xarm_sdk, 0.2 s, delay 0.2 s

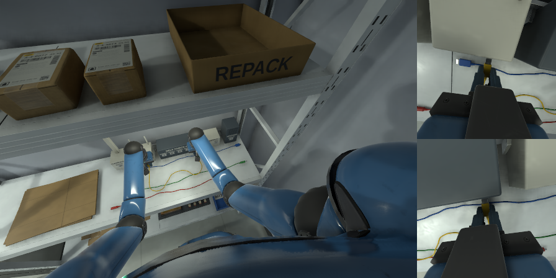R 601 -98 48, 20 0 -98, 0 -100 0, 15. L 603 187 48, 20 0 -98, 0 -100 0, 15. Base. Camera 102 -22 828, 59 -18 -79, -29 -96 0
right.set_servo_cartesian([601.4, -97.9, 48.3, -179.9, -11.6, -0.1])
right.set_gripper_position(135)
left.set_servo_cartesian([603.2, 186.6, 48.5, -179.9, -11.7, -0.1])
left.set_gripper_position(135)
base.move(0.0, 0.0, 0.0)

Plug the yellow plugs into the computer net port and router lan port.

right.set_servo_cartesian([620.9, -98.2, 48.5, -180.0, -11.9, -0.6])
right.set_gripper_position(1)
left.set_servo_cartesian([622.7, 186.8, 48.2, -180.1, -12.0, -0.1])
left.set_gripper_position(1)
base.move(-0.3, 0.0, 0.0)
